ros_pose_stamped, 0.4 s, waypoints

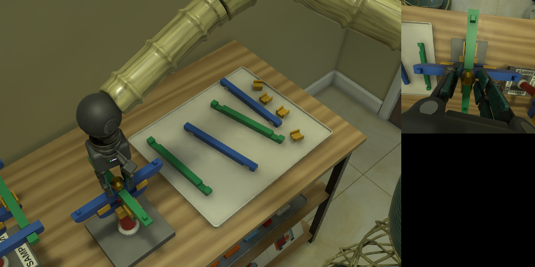R 804 171 260, 0 0 -100, 67 74 0, 37. Base. Camera 420 650 1147, 22 -59 -78, -94 -34 0
pose: {position: {x: 0.8038, y: 0.1712, z: 0.2600}, orientation: {x: 0.358, y: 0.934, z: 0.000, w: 0.001}}
gripper: {position: 0.0368}
base: {forward: 0.0000, left: 0.0000, turn_left: 0.000}

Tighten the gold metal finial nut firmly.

pose: {position: {x: 0.8039, y: 0.1705, z: 0.2588}, orientation: {x: -0.064, y: 0.998, z: 0.001, w: 0.000}}
base: {forward: 0.0001, left: 0.0000, turn_left: 0.000}
